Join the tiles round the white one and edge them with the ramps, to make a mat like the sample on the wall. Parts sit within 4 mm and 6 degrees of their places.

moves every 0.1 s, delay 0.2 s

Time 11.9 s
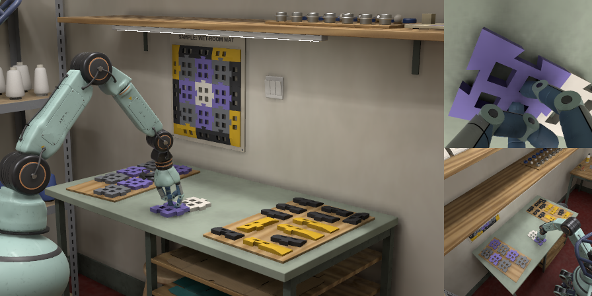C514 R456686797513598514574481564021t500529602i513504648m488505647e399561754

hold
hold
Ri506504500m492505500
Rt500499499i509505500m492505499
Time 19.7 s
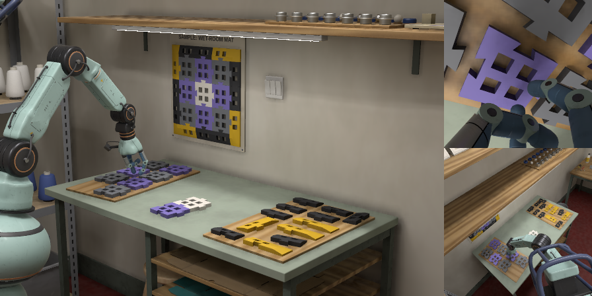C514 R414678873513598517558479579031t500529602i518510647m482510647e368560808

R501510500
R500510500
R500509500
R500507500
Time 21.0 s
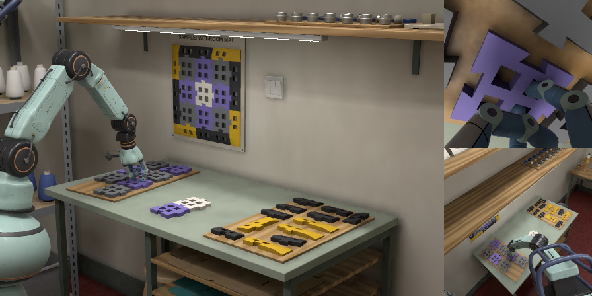C514 R415685873513598517558479579024t500529602i514507648m486508648e370563811

Ri490496495m511495496
R500501500500500500500i487496494m513494494
Ri485497492m515495493
Ri483498492m516496492
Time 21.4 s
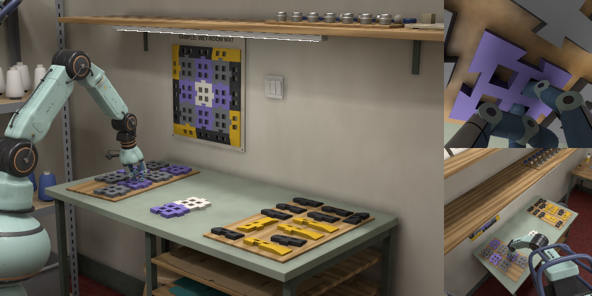C514 R415685873512598517559479578022t500529602i513505648m488505648e370563811

hold
hold
R500495500
R501490500
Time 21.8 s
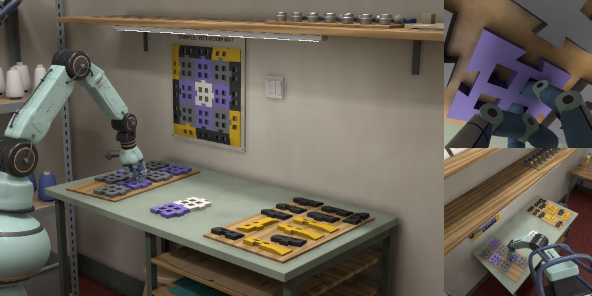C514 R414685873512598517559479578021t500529602i512504647m488504647e370563811

R502485499
R504481495
R511480488500501500500
R519482481499503500500
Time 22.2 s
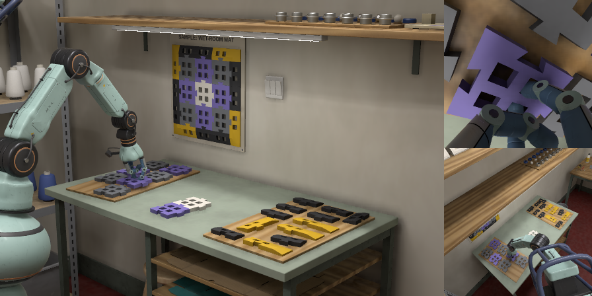C514 R415681872512598517559479578021t500529602i512505647m488504647e369561808

R527486473499504501500
R532489467499504501500
R535492465499505500500
R535495464499505500500
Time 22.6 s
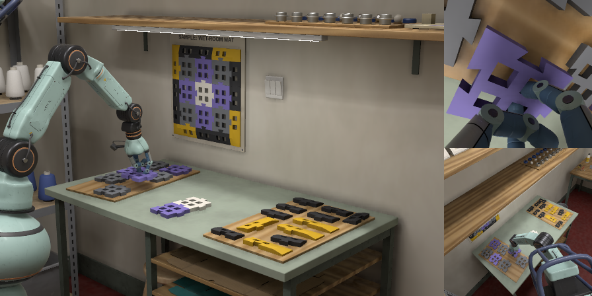C514 R425673863512598516562480576021t500529602i512505647m488504647e371557801

R536499464499504500500
R535503464499504501500
R534507464499505501500
R533510465499505500500
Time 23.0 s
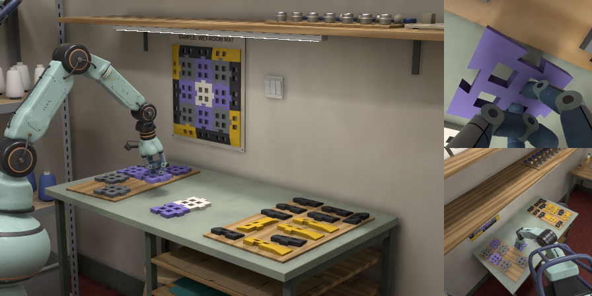C514 R440672847512598514567481572020t500529602i512505647m488504647e377558796

R528511472499504500500
R522512478499503500500
R514511486499502500500
R508510492
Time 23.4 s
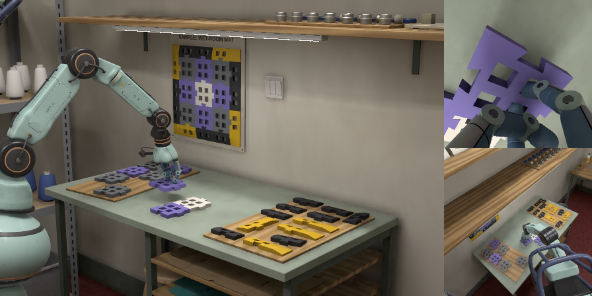C514 R453676833512598513572483567021t500529602i512505647m488504647e384562793

R503505497
R501501499500501499500
hold
hold
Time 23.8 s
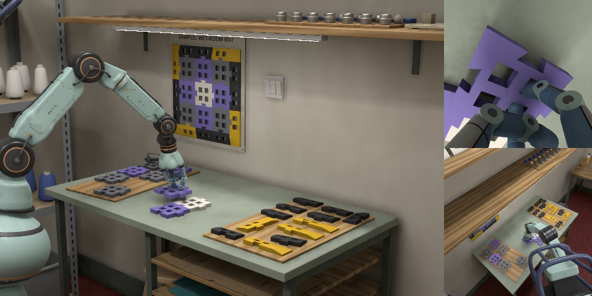C514 R457680830512599512573483566021t500529602i512505647m488504647e386564793

R501504504499498499500
R502507508499497498500
R502506508499497499500
R501503505500498499500
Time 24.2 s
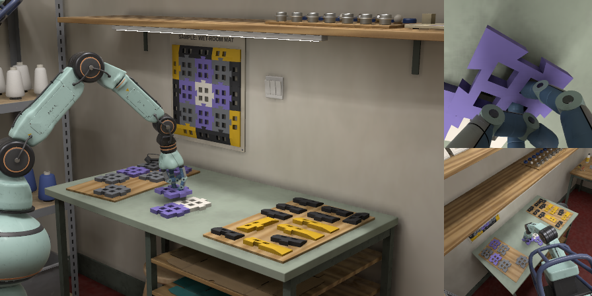C514 R457681831513598511572483567021t500529602i512505647m488504647e387565794

R500504501
R500506500
R500507500
R500507500
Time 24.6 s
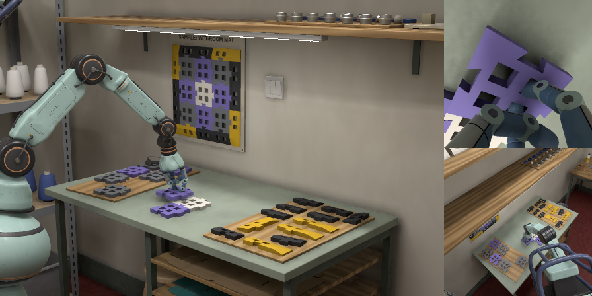C514 R457683832514598512570482569021t500529602i512505647m488504647e388566795

R500506500
R500505500
R500504500
R500503500
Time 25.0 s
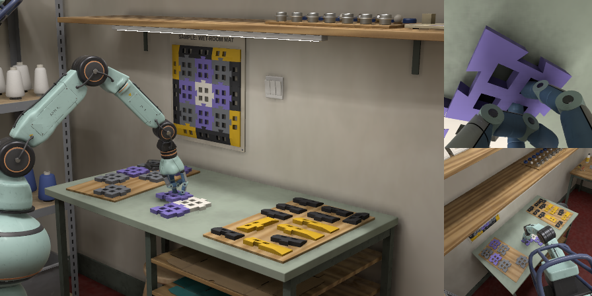C514 R458686832514598512570482569020t500529602i512505647m488504647e389567796

R500502500
hold
hold
Ri508505500m492505500
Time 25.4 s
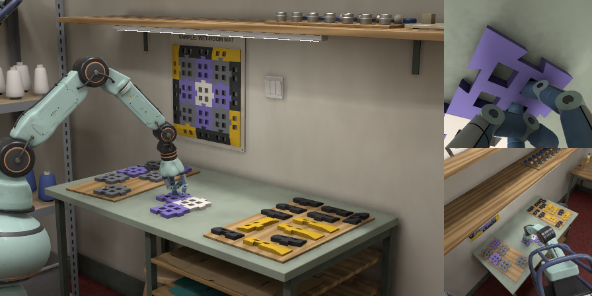C514 R458687832514598512570482569021t500529602i512505647m488504647e389568796

Ri508505499m492505499
Ri508505499m492505499
Ri507504500m493504500
Ri504503501m498502501
Rt500500499i503502503m500501502
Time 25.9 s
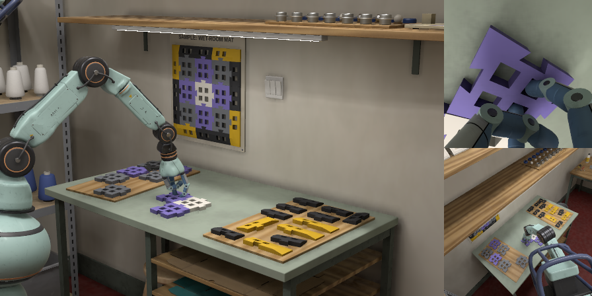C514 R458687832514598512570482569031t500529602i518509646m481508646e389568796

Rm501500503
Rt500499499i500499503m502499503
Ri499498503
Ri499497501m501498500
Rt500500501i499497500m500498498
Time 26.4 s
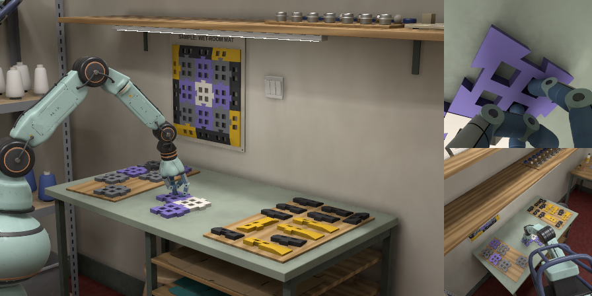C514 R458687832514598512570482569031t500528601i519510648m482509649e389568796

Ri500497497m499499498
R500500500i504500497m499501498
R500496500i503502498
R500490500i501503499m499501500
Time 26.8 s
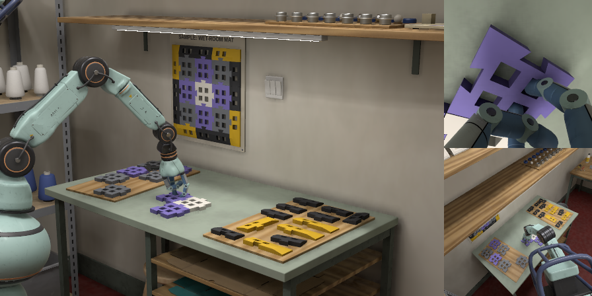C514 R458687832514598512570482569028t500528602i518506647m482507647e389568796

R498485502i499502500m499501500
R496482507m500502500
R491483516500499500500i499501501
R485484525500498500500
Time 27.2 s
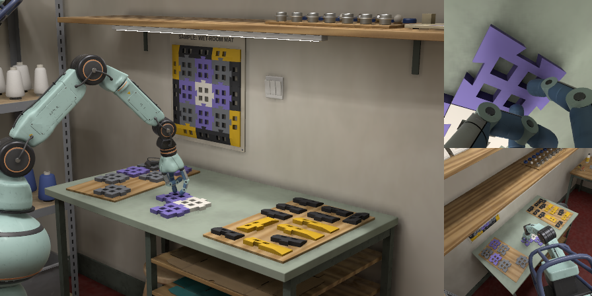C514 R457682834514598512570482569030t500528602i519509646m482509647e387565796

R479486535500498500500
R475487541500498500500
R474489543501498500500
R474491544501497500500
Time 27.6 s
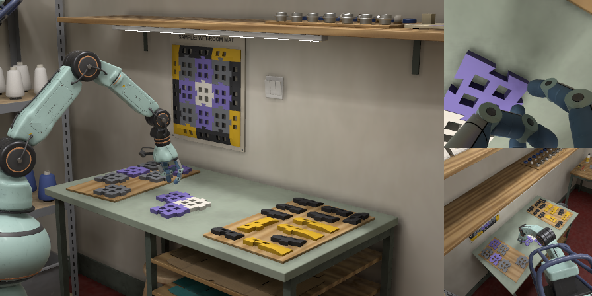C514 R448675848514598512568482571030t500528602i518510647m482510647e381563800

R474494544501497500500
R473495544501498501500
R473496544501498501500
R473497545501497500500
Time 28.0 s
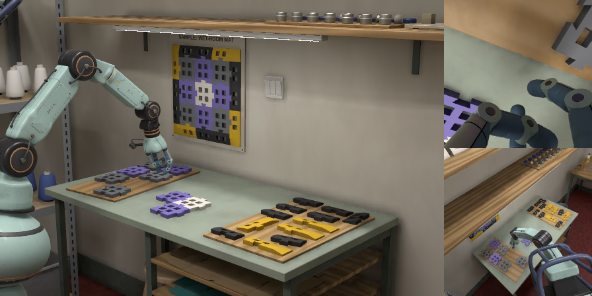C514 R436672867514598513565481573030t500528602i518510647m482510647e376564806

R473499544501497500500
R473499545501498500500
R474501544501498500500
R474502544501497500500
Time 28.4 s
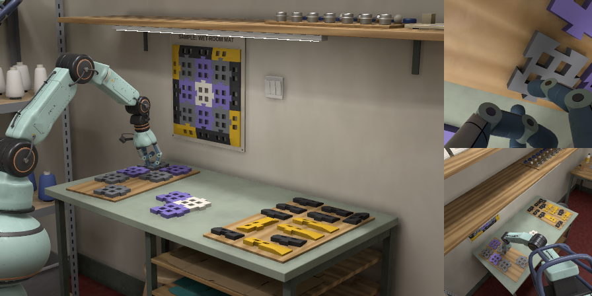C514 R424671887513598514563481575030t500528602i518510647m482510647e372568815

R474504544501497500500
R474505543501498500500
R478506537501498500500
R483507529
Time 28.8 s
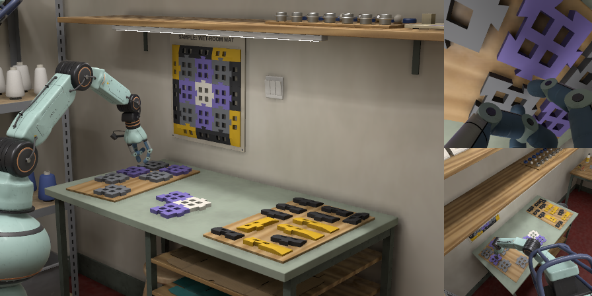C514 R413673907513598515560480578030t500528602i518510647m482510647e368577826

R489507519501499500500
R493506511501499500500
R497504505
hold
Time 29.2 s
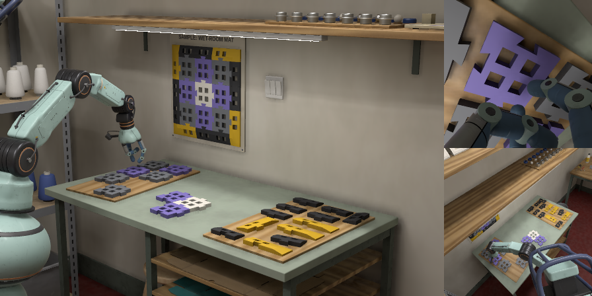C514 R407676916513598516558480579030t500528602i518510647m482510647e366583831

hold
hold
R501506500
R501512499
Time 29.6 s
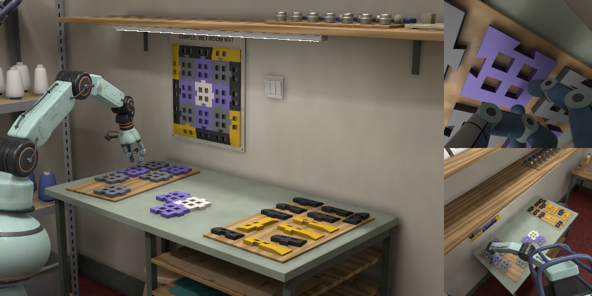C514 R407676917513598516558479579030t500528602i518510647m482510647e366583831

R501513499
R501511499501500500500
R501511499
R500511499
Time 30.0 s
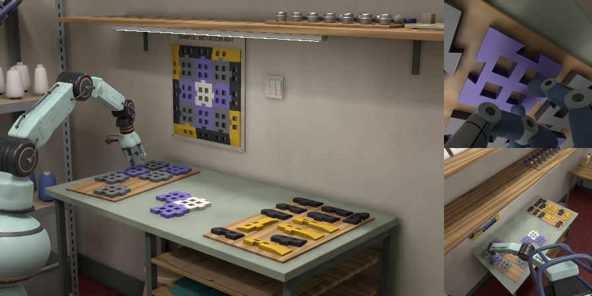C514 R407681916513598517558479578030t500528602i518510647m482510647e367585832

R500509500
R500507501
hold
R500501500
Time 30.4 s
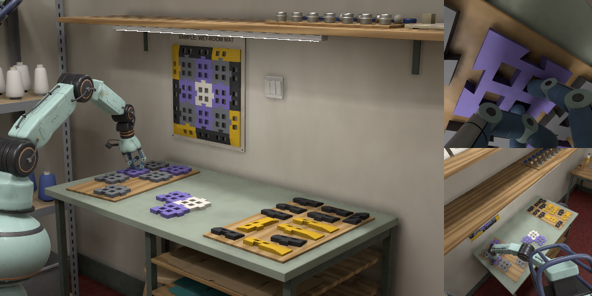C514 R407685916513598517558479578030t500528602i518510647m482510647e367587833

hold
hold
Ri492496500m508496500
hold
hold
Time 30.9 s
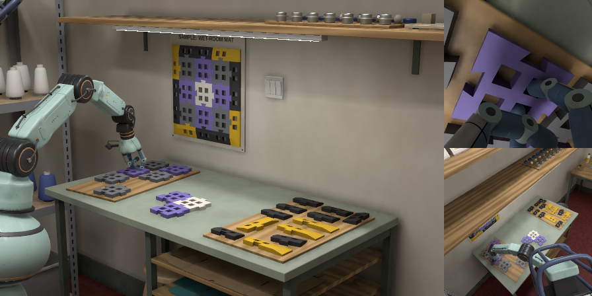C514 R407685916513598517558479578030t500528602i518510647m482510647e368587833

Ri493496498m504497499
Ri490495497m507496498
Ri487494495m509495496
Ri486494493m512495495
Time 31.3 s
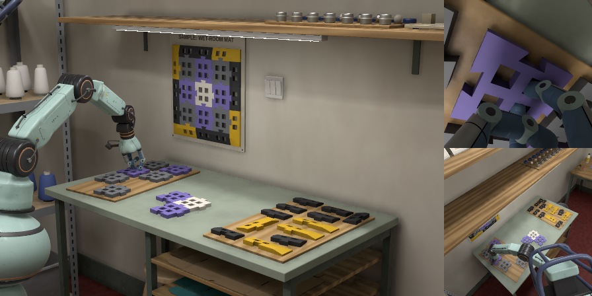C514 R407685916513598517558479578023t500528602i513507648m487507648e368587833

Ri485496492m515496493
Ri485498492m518498492
Ri485501492m521500490
hold
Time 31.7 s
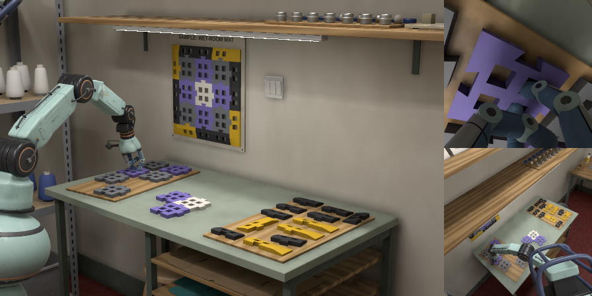C514 R407685916513598517558479578020t500528602i511504647m487504648e367587833

hold
R500495500
R500490500
R502484497
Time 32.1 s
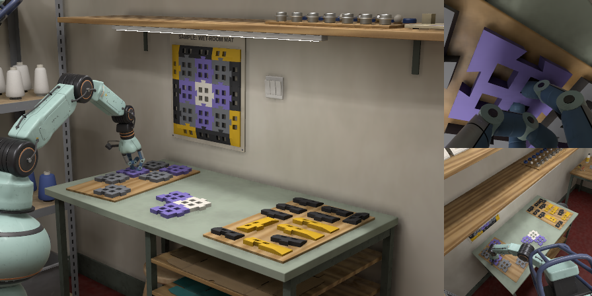C514 R407685916513598517558479578021t500528602i513506647m489506647e367586833

R504481493
R509482483500501501500
R513484473499502501500
R518485464499502500500
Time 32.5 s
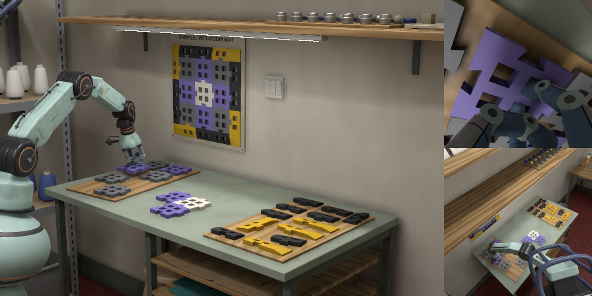C514 R408678914512598517558479578021t500528602i513506647m489506647e368581829

R521486457499502500500
R522488454499502501500
R523490454499502501500
R524493453499503500500
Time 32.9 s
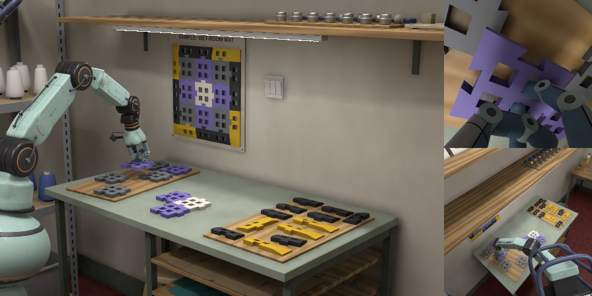C514 R417672897512598516561479577021t500528602i513506647m489506647e370570818

R523494454499503500500
R523494454499502500500
R523495454499502500500
R523497453499503500500
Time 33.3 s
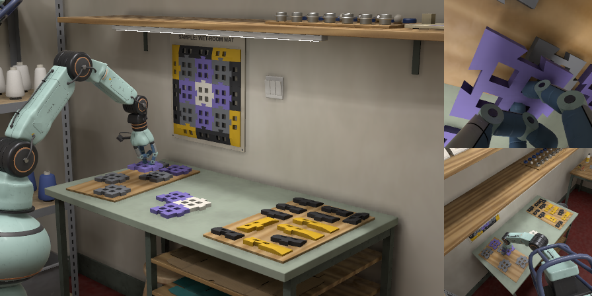C514 R427669877512598515564480574021t500528602i513506647m489506647e372562807

R523498454499503501500
R523498454499502501500
R524499453499502500500
R524500453499502500500
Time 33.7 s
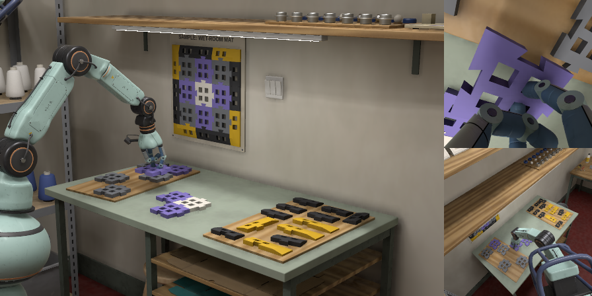C514 R437668856512598515567481572021t500528602i513506647m489506647e374558798

R524501454499503500500
R523502454499503500500
R523503454499502500500
R523504453499502500500
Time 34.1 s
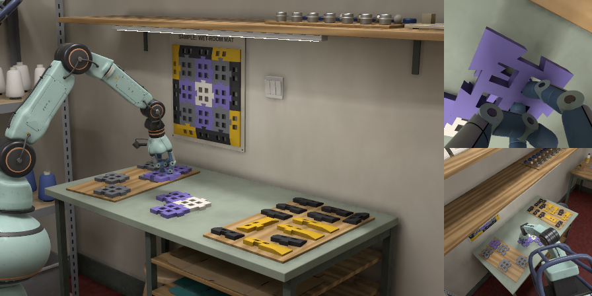C514 R448668836512598514569481570021t500528602i513506647m489506647e378556791

R523505454499503500500
R523506454499503500500
R522507456499502500500
R519508462499502500500
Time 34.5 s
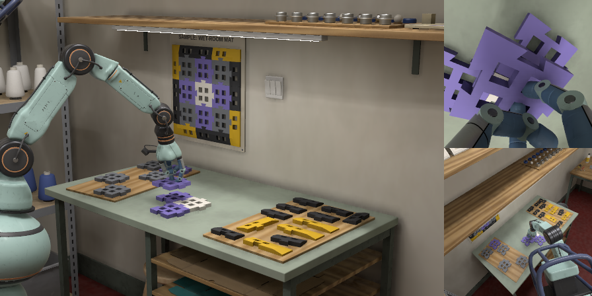C514 R458670815513598513572482567021t500528602i513506647m489506647e383557785

R515508471
R510508480499501500500
R506507488
R503503495
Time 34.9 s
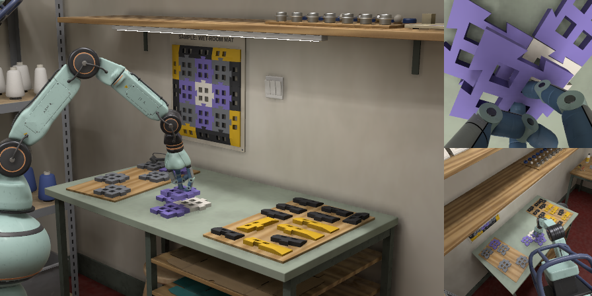C514 R466673799512598512573483566021t500528602i513506647m489506647e389560781

hold
R500500500
hold
R501500500
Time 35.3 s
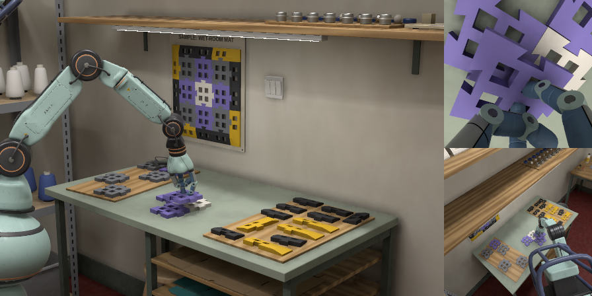C514 R467675797513599512574483565021t500528602i513506647m489506647e389561780

R508502499
R517505498
R525507497
R529509497501501500500
R531510497
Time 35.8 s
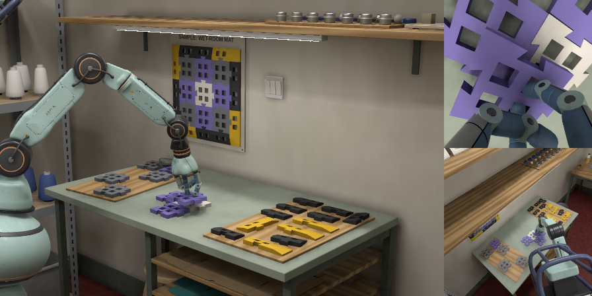C514 R474677796512599511574483566021t500528602i513506647m489506647e394565780

R531509496501500500500
R526507497
R521506498
R514504498
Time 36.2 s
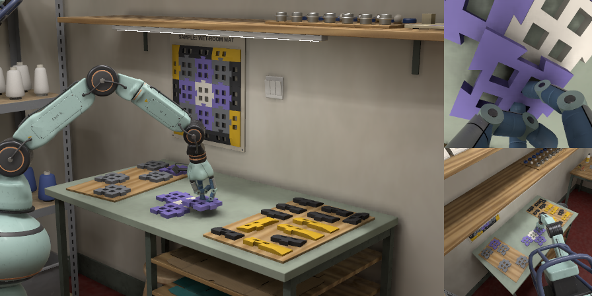C514 R487681795512599513574483565021t500528602i513506647m489506647e404575779

R508502499
R503503500
R501506500
R500507500
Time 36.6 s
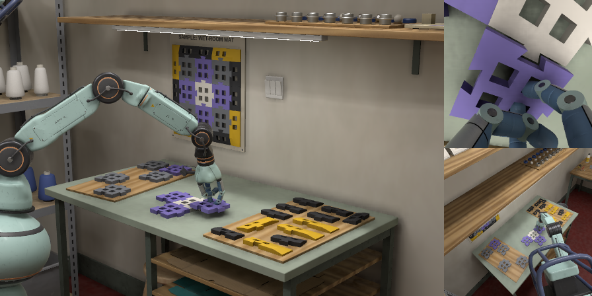C514 R491683794512598513574483565021t500528602i513506647m489506647e407579779

R500507500
R500506500
R499505500
R500504500
